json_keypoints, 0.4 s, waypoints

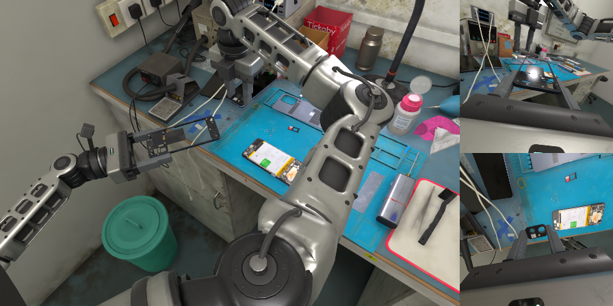R 476 -405 889, 1 0 -100, -91 -43 -1, 39. L 449 -195 863, -17 -98 0, -98 17 0, 73. Camera -8 -188 1353, 58 -20 -79, -44 -89 -9
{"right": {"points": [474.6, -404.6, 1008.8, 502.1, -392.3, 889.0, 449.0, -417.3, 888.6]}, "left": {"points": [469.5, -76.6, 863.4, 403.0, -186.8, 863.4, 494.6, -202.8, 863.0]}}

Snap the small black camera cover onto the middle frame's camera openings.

{"right": {"points": [468.9, -372.7, 1029.0, 479.3, -371.3, 909.0, 459.4, -373.6, 909.0]}, "left": {"points": [469.8, -76.6, 863.3, 408.0, -187.5, 863.3, 489.7, -202.0, 863.0]}}
